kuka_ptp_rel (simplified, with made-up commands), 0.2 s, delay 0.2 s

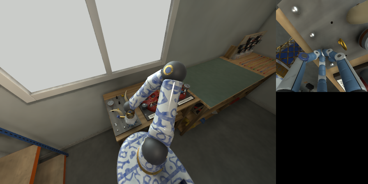R joints -124 -41 -119 146 -75 36 133, 324 -2 884, 1 0 -100, 45 -89 0, 0, tips 0 -7 147, 7 4 147, -5 4 147. Torso joints 587. Base. Camera 10 112 1613, 60 -34 -72, -49 -87 0

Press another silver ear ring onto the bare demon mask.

PTP_REL {A1 2.74, A2 1.57, A3 3.40, A4 0.06, A5 4.13, A6 0.87, A7 -3.41}
